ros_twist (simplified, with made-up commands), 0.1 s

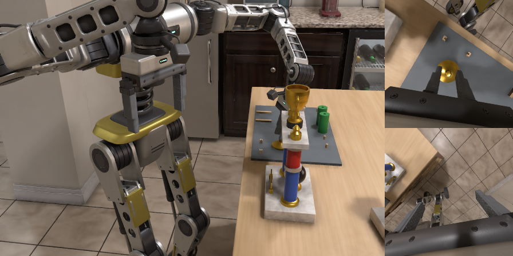R 393 -320 366, 0 0 -100, 0 -100 0, 110. L 336 286 61, -16 -20 -97, -76 64 0, 30. Camera 886 -790 668, -59 68 -44, 76 65 -3

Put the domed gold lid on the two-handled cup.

right_twist: {linear: {x: 0.000, y: 0.000, z: 0.000}, angular: {x: 0.00, y: 0.00, z: 0.00}}
right_gripper: {position: 0.110}
left_twist: {linear: {x: 0.001, y: 0.004, z: -0.039}, angular: {x: 0.01, y: 0.04, z: 0.00}}
left_gripper: {position: 0.030}
